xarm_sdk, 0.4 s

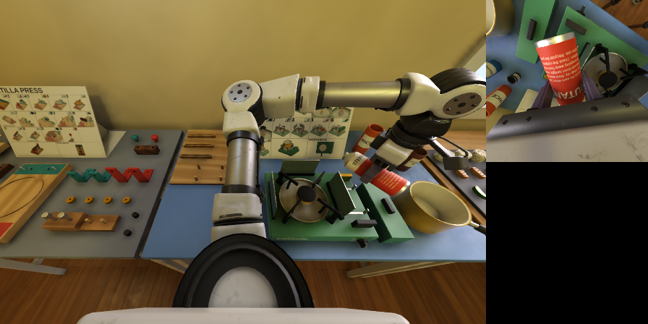R 510 -351 208, 0 0 -100, -62 78 0, 51. Base. Head 0 50. Camera 248 0 567, 64 0 -77, 0 -100 0
arm.set_servo_cartesian([510.5, -351.5, 207.7, 179.9, -0.3, -141.6])
arm.set_gripper_position(391)
base.move(0.0, 0.0, 0.0)
head.move(0.1, 50.0)

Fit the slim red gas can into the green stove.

arm.set_servo_cartesian([504.4, -367.3, 133.7, 180.4, -0.1, -176.7])
arm.set_gripper_position(314)
base.move(-0.1, 0.0, 0.0)
